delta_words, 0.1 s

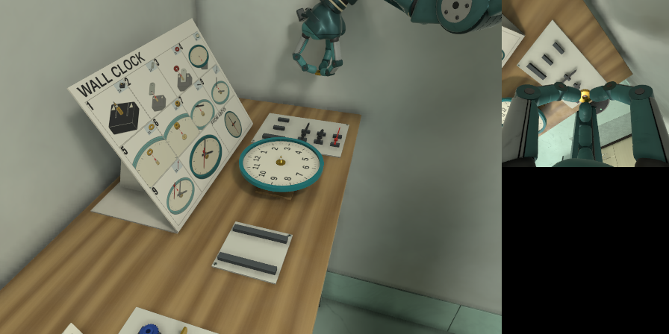R 163 353 883, 0 100 0, 100 0 -1, 15, tips 0 -16 136, 14 8 137, -13 8 137. Base. Camera 1354, -1 58 81, 100 2 0

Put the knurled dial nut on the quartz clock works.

R left 5 up 7 near 13 tipaway 2 ccw 1 tipleft 1 close 15t500503497i494497496m506497496 B500500500
